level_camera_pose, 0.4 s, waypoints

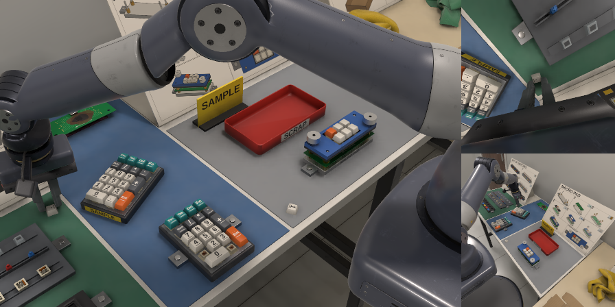R -307 657 628, -5 99 11, -89 1 -46, 16. Base. Camera 1477, 0 66 75, 100 0 0
R423664407495599511411501454016 B500500500

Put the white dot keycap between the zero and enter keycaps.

R423664407495599511411500455011
